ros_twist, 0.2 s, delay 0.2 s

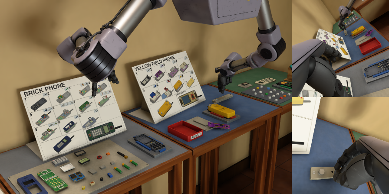R 368 -501 67, 0 2 -100, 84 -55 -1, 5, tips 15 37 124, 21 58 125, 5 56 125, -12 43 56, -28 40 51. L 320 281 293, 0 -17 -99, -18 97 -17, 96, tips 15 12 123, 26 -105 124, 5 -106 125, -16 -106 122, -40 -102 103. Base. Camera -834 987 767, 73 -58 -36, -63 -78 -3

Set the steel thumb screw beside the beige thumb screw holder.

right_twist: {linear: {x: 0.001, y: -0.002, z: -0.030}, angular: {x: 0.00, y: -0.01, z: -0.08}}
right_gripper: {position: 0.000}
right_thumb: {thumb_x: 0.000, thumb_y: 0.000, thumb_z: 0.000}
right_index: {index_x: 0.000, index_y: 0.000, index_z: 0.000}
right_middle: {middle_x: 0.000, middle_y: 0.000, middle_z: 0.000}
right_ring: {ring_x: 0.000, ring_y: 0.000, ring_z: 0.000}
right_little: {little_x: 0.000, little_y: 0.000, little_z: 0.000}
left_twist: {linear: {x: 0.000, y: 0.000, z: 0.000}, angular: {x: 0.00, y: 0.00, z: 0.00}}
left_gripper: {position: 0.096}
left_thumb: {thumb_x: 0.000, thumb_y: 0.000, thumb_z: 0.000}
left_index: {index_x: 0.000, index_y: 0.000, index_z: 0.000}
left_middle: {middle_x: 0.000, middle_y: 0.000, middle_z: 0.000}
left_ring: {ring_x: 0.000, ring_y: 0.000, ring_z: 0.000}
left_little: {little_x: 0.000, little_y: 0.000, little_z: 0.000}
cmd_vel: {linear: {x: 0.000, y: 0.000}, angular: {z: 0.00}}
